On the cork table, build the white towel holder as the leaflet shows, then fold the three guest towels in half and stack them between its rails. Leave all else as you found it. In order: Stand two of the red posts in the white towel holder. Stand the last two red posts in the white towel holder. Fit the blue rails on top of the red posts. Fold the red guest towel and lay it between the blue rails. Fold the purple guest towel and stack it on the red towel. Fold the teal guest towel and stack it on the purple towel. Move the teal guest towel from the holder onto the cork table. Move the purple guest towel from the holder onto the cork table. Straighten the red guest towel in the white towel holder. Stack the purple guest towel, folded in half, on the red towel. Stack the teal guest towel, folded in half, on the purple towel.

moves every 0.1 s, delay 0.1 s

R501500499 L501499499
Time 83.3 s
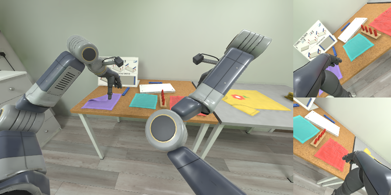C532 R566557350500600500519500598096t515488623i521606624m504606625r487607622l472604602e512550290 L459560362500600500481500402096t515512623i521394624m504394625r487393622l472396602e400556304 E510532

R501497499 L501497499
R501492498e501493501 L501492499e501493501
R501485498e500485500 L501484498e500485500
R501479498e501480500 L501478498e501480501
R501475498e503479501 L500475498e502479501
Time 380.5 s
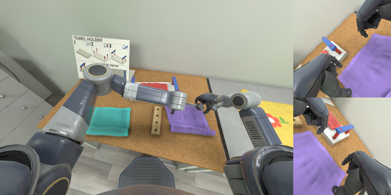C552 R583630332500600500468500595043t515507624i515586626m507544574r490540566l479539560e610604237 L540629332500600499470499405043t515493624i515414625m507456574r490460566l478461560e456560318 E500552

Le500501500
hold
R499498500
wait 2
L498499499
hold
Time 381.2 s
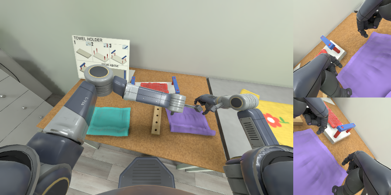C552 R583631332500600500468500595043t515507624i515586626m507544574r490540566l479539560e609605236 L540631332500600500470500405043t515493624i515414625m507456574r490460566l478461560e456561318 E500552

hold
hold
R499506500499501500500 L499507500499500501500
R499513501 L499514501497499501500
R500515501499500499500 L498515501
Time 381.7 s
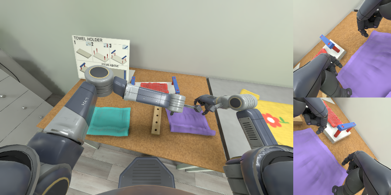C552 R583633332500600499469501595043t515507624i515586626m507544574r490540566l479539560e608605237 L540633332499600499470499405043t515493624i515414625m507456574r490460566l478461560e456561318 E500552

R500512500 L498512500
R499509500500501500500 L498510499
R500508499 L499509499500499500500
hold
Li500499500
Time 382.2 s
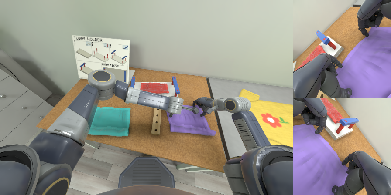C552 R583639333500600499469501595043t515507624i515586625m507544574r490540566l479539560e606608236 L540639332500600498471498404043t515493624i515414625m507456574r490460566l478461560e457566317 E500552

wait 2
R499501498t500509500i500492500 L499502498t500491500i500509500
R499501497499499500500t500512500i500488500 L500502496499501500500t500488500i500513500
R499501495t500512500 L500501495t500488500
R499501494499499499500t500510500i501501500 L500501493499502501500t500490500i501500500
R498501493499499499500t500509500 L500502492t500492500
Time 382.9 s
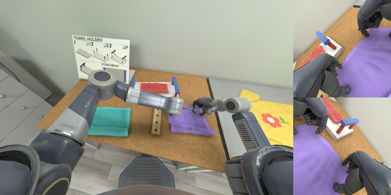C552 R583639332500600499469501595033t515516624i514584626m507544574r490540566l479539560e606608235 L540639332500600498471498404030t515483624i514418625m507456574r490460566l478461560e457566317 E500552

R498501494499498500500t500508500 L501502492499502500500t500492500
R497501495t500509500 L501501493t500491500e501498500
R498501495t501510500 L501501494t501490500
R497501495499499500500t502503500i501498500 L502501494499502500500t502490497i502516499m500500499r500500499l501499499
R497501495500498500500t503513496i501482499m500500498r500500498l500500498 L501501494t503478491i504532495m500500497r500500497l501499498
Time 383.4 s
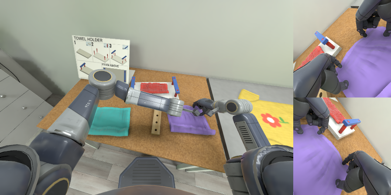C552 R583639330501600499467502594025t513526625i515588625m507544574r490540566l479539560e605609234 L541639330499600498469498405021t514471625i514413625m507456574r490460566l478461560e457565317 E500552

R497501495500498500500t505526490i503467495m500500497r500500497 L501501494499502500500t504469485i505542489l501500497
R497501495t506534484i504459490m500500497l500500497 L500501493t503474487i504533489m500500497r500500497l501500497
R498501494499499500500t504527487i504467489m500500497r500500497 L500500494500501500500t502481491i503521492m500500497r500500497
R499499495500498500500t503520491m500500497r500500497l501501497 L500499495500501500500t503480491i504522491m500500497r500500497l500500498
R498499495t503520491i503478491m500500497r500500497 L500499495500502500500t503479490i504524490m500500497r500500497l500500498
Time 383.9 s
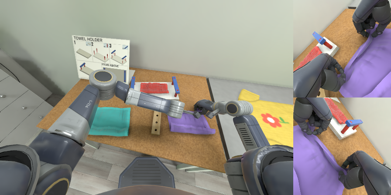C552 R582639328501600498464502593000t516547618i517562622m507544571r490540563l479539557e605609232 L541639327499600497466497406000t516453619i516439622m507456570r490460562l479461556e458566317 E500552

R498499496500499500500t503521490i504476490m500500497r500500497l501501498 L501500495t503478489i505526489m500500497r500500497l500500498
Rt503522489i504473489m500500497r500500497l500500498 Lt503477488i504527488m500500497l500499498
R499500498t504522488i505472488m500500497l500500498 Li502528486m500500497r500499497l500499498
Rt504523488i505471487m500500497r500501497l500500498 Lt503477487i505529487m500500497
Ri503470486m500500497 Lt503478488i505528488m500499498l500499499
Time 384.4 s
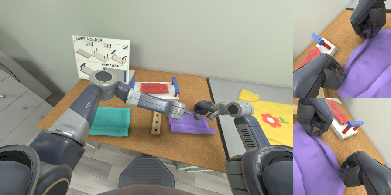C552 R582639326501600498463502593000t517550619i518564624m507544566r490540559l479540553e604609231 L542639326499600497464497407000t516451620i515437624m507456565r490460558l479460553e458566317 E500552

R498500499t502520489i502473488m500501498l500501499 Lt502482491i504524490r500499499l500499499
Rt501515493i501478492r499501499l500501499 L498500500t501486494i503519493
R498499500t500511495i500482494 Lt501489495i502516494r499499499l500499499
Rt499508497i499485495r499501499l500501499 L498499500t501491497i502514496r499499499
Rt501507498i501486496r500502499 Lt501493497i502512496r500498499
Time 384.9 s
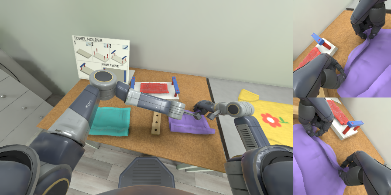C552 R581639326500600498463502593000t516551620i516565625m507545563r490542556l479541551e604609231 L542639326499600497464497407000t516451621i515437624m507455563r490458556l478458551e458566317 E500552

Rt501505498i501488496 Lt501494498i502511497
R500498499t500504499i500489497 L499498500t501495498r500499500
R500490499501500500500i501489497 L499490499502500499500t500495499i501510497
R500482499502500500500t501503499i501490497e507493501 L499481499503500499500t500496499i501509497e498489501
R499479498e509491502 L499478499e499486501
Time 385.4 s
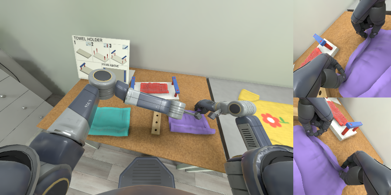C552 R582636326500600499463501593000t515551621i515566625m507545563r490543556l478542551e605608231 L541636326500600499464499407000t516451622i515437625m507455563r490457556l478458551e457565317 E500552

R499480498e508492504 L499480498e499489501
R499487499t501503499e505495504 L499488499e499494500
Re502498502
L499499500
hold
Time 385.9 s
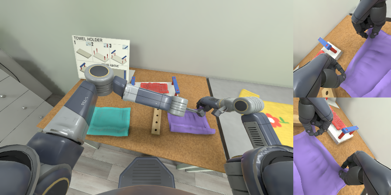C552 R582630326500600500463500593000t515550621i515565625m507545563r490543556l478542551e608605232 L541629326500600500464500407000t516452622i515437625m507455563r490457556l478458551e457560318 E500552

R499498499t501503499i501491497 L499497499t500496499i501508498
R498489499t501502500i501492498 L498489499t500497499i501507498
R496478499 L497478499
R494464499t501502499i501493498 L495464499
R494453499t500502499e519475518 L494453499t500497499e491474500
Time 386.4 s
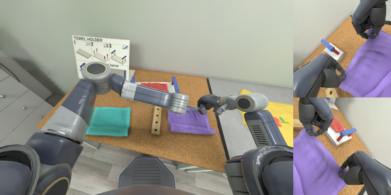C552 R581623326500600500463500593000t516549622i515565625m507545563r490543556l478542551e610603234 L541623326500600500464500407000t516452622i515437625m507455563r490457556l478458551e456558318 E500552

R493448499e520469520 L493448499e491470498
R493446499e519467522 L493447499t500498499i501506498e491472497
R492446500e517465524 L492446500e491474496
R491447502e514463526 L491446502e490475495
R488448507e510461530 L488448507i501505499e488477495
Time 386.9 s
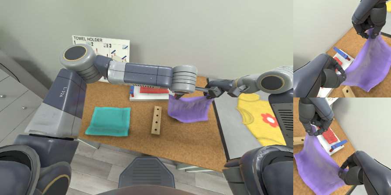C552 R578594326501600500463500593000t516549622i516564625m507545563r490543556l478542551e620586245 L537594326500600500464500407000t516453622i515438624m507455563r490457556l478458551e450543317 E500552

R485450513e506459534 L485451512e486480495
R481455520e501461538 L481456520e482484495
R478462527e495464540 L478462527e482496498
R475472533500501501500e490470541 L475471533e482508501
R474480536e486476540 L474480537e482508501
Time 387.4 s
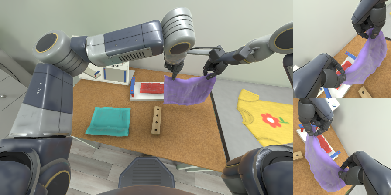C552 R568570337500600500463500593000t516549622i516564625m507545563r490543556l478542551e622565264 L528570337500600500464500407000t516453622i516438625m507455563r490457556l478458551e442534315 E500552

R474487538e482481538 L474488539e482507500
R474493539e480484537 L473493540e483506499
R474497540501501499500 L473498541501501500500e484507499
R473498541 L473499541e488507500
R473499541 L473499541e491507500
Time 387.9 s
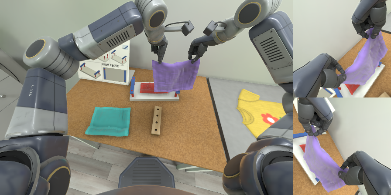C552 R555565359500600499464501593000t516549622i516564625m507545563r490543556l478542551e612554285 L514565360500600500463500407000t516453622i516438625m507455563r490457556l478458551e433538314 E500552

R473500540 L473499541e496506501
R474500540 L473499541e498506501
R474500541 L474500540e502506502
R474500540501501500500 L474500540e506505502
R476500537 L476499538e511503503
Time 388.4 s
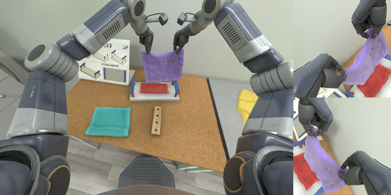C552 R540566382500600499464501593000t516549622i516564625m507545563r490543556l478542551e595548302 L500566383500600500463499407000t516453622i516438625m507455563r490457556l478458551e430541314 E500552

R481499530 L480499530501501500500e511502503
R488500520 L487499519e509501502
R495500509 L493499508
hold
R500499499
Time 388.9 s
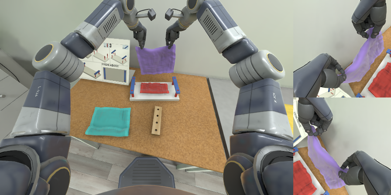C552 R533565395500600499465501594000t516549622i516564625m507545563r490543556l478542551e581545309 L493566395500600500462500407000t516453622i516438625m507455563r490457556l478458551e435541315 E500552

L500499499
hold
hold
hold
hold
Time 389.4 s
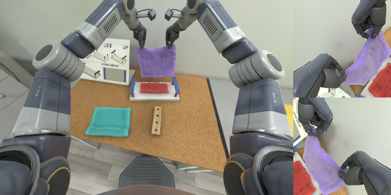C552 R533566395500600500465500594000t516549622i516564625m507545563r490543556l478542551e580545310 L493565395500600500462500407000t516453622i516438625m507455563r490457556l478458551e435541315 E500552

R500499497 L500499497
L501499497
hold
hold
R500499499
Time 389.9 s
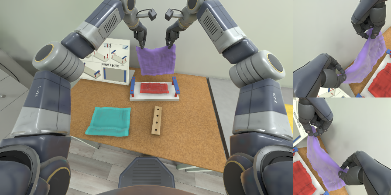C552 R533565395500600500465500594000t516549622i516564625m507545563r490543556l478542551e581545310 L493565395500600500463500407000t516453622i516438625m507455563r490457556l478458551e435541315 E500552

hold
hold
hold
hold
hold
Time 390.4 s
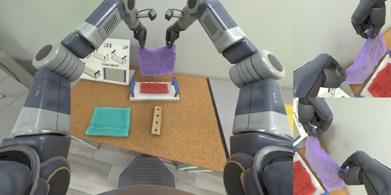C552 R533565395500600500465500594000t516549622i516564625m507545563r490543556l478542551e581545310 L493565395500600500463500407000t516453622i516438625m507455563r490457556l478458551e435541315 E500552

hold
hold
hold
hold
hold
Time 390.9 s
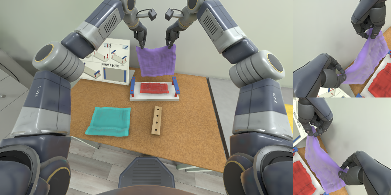C552 R533565395500600500465500594000t516549622i516564625m507545563r490543556l478542551e581545310 L493565395500600500463500407000t516453622i516438625m507455563r490457556l478458551e435541315 E500552

hold
hold
hold
hold
hold
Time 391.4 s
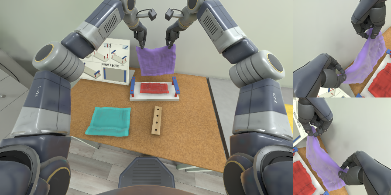C552 R533565395500600500465500594000t516549622i516564625m507545563r490543556l478542551e581545310 L493565395500600500462500407000t516453622i516438625m507455563r490457556l478458551e435541315 E500552

hold
hold
hold
hold
R500511499500499500500 L499508498500499500500
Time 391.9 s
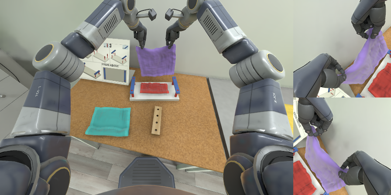C552 R533565395500600500465500594000t516549622i516564625m507545563r490543556l478542551e581545310 L493565395500600500462500407000t516453622i516438625m507455563r490457556l478458551e435541315 E500552

R500523499500498500500 L499516497500498500500
R500532501500498500500 L500524497500497500500
R499535501501497500500 L500528497500497499500
R499536500501497500500 L500529497500497499500
R499535499500497500500e505519498 L500529495500497500500e493513500
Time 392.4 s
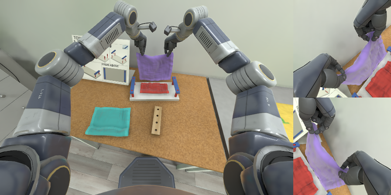C552 R533580395500600500461500592000t516549622i516564625m507545563r490543556l478542551e583554309 L493577394500600500467500406000t516453622i516438625m507455563r490457556l478458551e431547316 E500552

R500533492 L500528488e488512498
R500529484500499500500 L500528481500499500500e486514498
R500525475 L499525474e482513496
R500522468 L500522468
R501521465i501494499 L500521465
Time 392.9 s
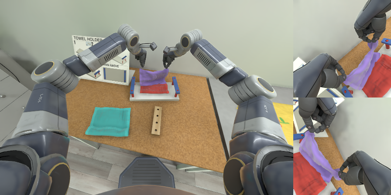C552 R533597388500600500459500591000t516549622i516564625m507545563r490543556l478542551e590564305 L493592385500600500469500405000t516453622i516438625m507455563r490457556l478458551e423554314 E500552

R501521466 L500521465
R500521466e508510493 L500521466e486509494
R500521466 L500521467
R501521466500499501500 L500521467
R501520466 L500520466
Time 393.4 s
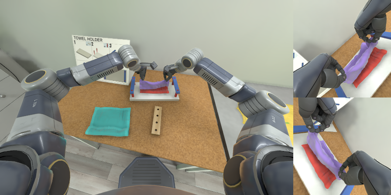C552 R533609369500600501459500591000t516548622i516564625m507545563r490543556l478542551e601573296 L493604367500600501469501405000t516453622i516438625m507455563r490457556l478458551e413560311 E500552

R500520466 L501520466e492508495
R500520468 L500520467
R500517474 L500517473
R500512480e505505490 L500512481
R500506489e502500496 L500506490
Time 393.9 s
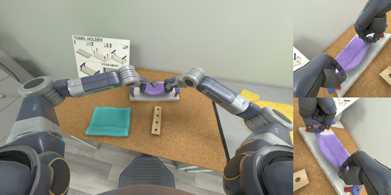C552 R533619354499600500458499591000t516548622i516564625m507545563r490543556l478542551e607583285 L494614351500600501469501405000t516453622i516438625m507455563r490457556l478458551e408565308 E500552

L500501496
hold
hold
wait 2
L499500500
hold
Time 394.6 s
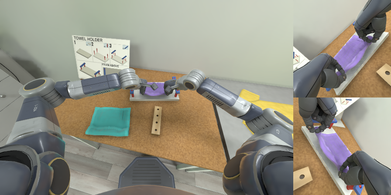C552 R533620352500600500458500591000t516548622i516564625m507545563r490543556l478542551e608583283 L494615349500600500469500405000t516453622i516438625m507455563r490457556l478458551e408566307 E500552

hold
hold
R500497500500501500500 L500499501
R500495504500502500500 L500499506500501500500
R499493514500502500500 L500499519500503500500
R499493524500503500500 L500500532500504500500
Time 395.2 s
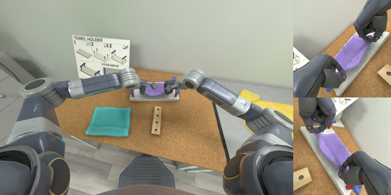C552 R534619353500600500460500591000t516548622i516564625m507545563r490543556l478542551e608583284 L494615351500600500469500405000t516453622i516438625m507455563r490457556l478458551e408567307 E500552

R500493531500503500500 L500500539500504500500e510498506
R500495533500503500500 L500500539500504500500e512497507
R500497532501503500500 L500500538501504500500e514501507
R499500531 L499501536501503500500e515502507
R499502529 L499503535e518502508
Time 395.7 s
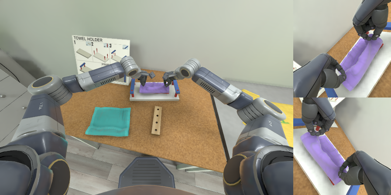C552 R534617369500600500464500593000t516548622i516564625m507545563r490543556l478542551e602579293 L494616371500600500461499408000t516453622i516439624m507455563r490457556l478458551e414566310 E500552

R499505527 L499505534e518503507
R500510521 L499508532e520505507
R500513512 L499510527e519506506
R500515499 L500515510
R500516490 L500519493
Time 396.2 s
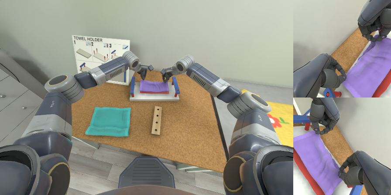C552 R534621382500600500465500594000t516548622i516564625m507545563r490543556l478542551e595579299 L494620389500600499460499408000t516453622i516439624m507455563r490457556l478458551e423568314 E500552

R500515487 L500519485
R499514487 L500517485
R500512489e503505495 L500513488
R500509492 L499511490
R500505495 L500506494
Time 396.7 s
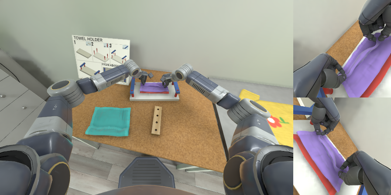C552 R534629377500600500465500594000t516548622i516564625m507545563r490543556l478542551e597584295 L494629385500600500460500408000t516453622i516439624m507455563r490457556l478458551e421573312 E500552

hold
hold
hold
hold
R499500501498500499500t500503499 L500500501498500500500t500497499
R499501504497500498500t500493502i500501500m500500502r500499502l500499501 L500500503497500501500t499507501i500497500m500500502r500501502l500501501
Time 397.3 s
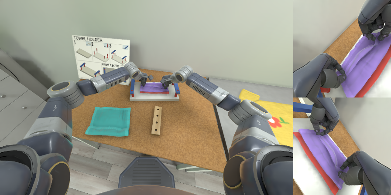C552 R534631376500600500465500594000t516548622i516564625m507545563r490543556l478542551e598585294 L494631384500600500460500408000t516453622i516439624m507455563r490457556l478458551e420574312 E500552

R498501506497500498500t499474504i499513501m500499503r500497506l501498505 L500500504497501502500t499526503i499485501m499501505r500501504l501502505
R499500507496500499500t499463502i499522500m500499509r500498509l501498506 L499500504497500502500t499536502i499476501m499503508r500503507l501501506
R499499506496500499500t500465500i500522500m500500506r500499507l501498507 L500500504497500501500t499532501i499478501m500501508r500502508l501502507
R500499506497500499500t500473497i500514499m499500506r500500504 L500499503497500501500t500518499i500483499m500500506r500501505
R500499505t500489498m499500504r500500502 L499499501498500501500i500489499m500499504r500500502
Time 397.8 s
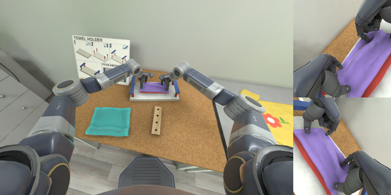C552 R533631379502600493465508593039t515511625i515585625m507544571r490541564l479539558e594582299 L494631386497600493460493409037t515488625i515416626m506457572r490460564l479461558e425573313 E500552

R500499504t500499500l500500501 L498499500r500500501l500500501
R500499502i500499501 L498499500r500500501
R500499502t500507501i500492501m500500499r500500499 L498499501i500503500
R501499502t500510500i500488500m501500497r500500497l500500497 L498499501i500505500
R501499502t500511499i500487499l501500497 L498499500
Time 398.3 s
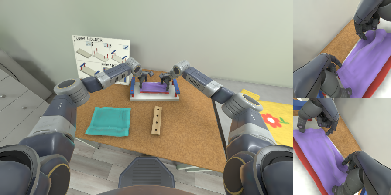C552 R534631382503600492465508593041t515508625i515584626m506544573r490541565l479539559e592581300 L493631387496600492460491409044t515493624i515410625m506456574r490460566l479461560e426573314 E500552

R501499502t501510499i501490499m500500497r500500497 L498498500
R501499502t500507499m500500497r500500497l501501497 Li500501501
R501499502t500504500i500497500m500500497 L499499500i500501501
R501497502t499490501i499513501m500500504r500501503l500500503 L498498500
R500492501t500487501i499515501l500499505 L499492500e501495501
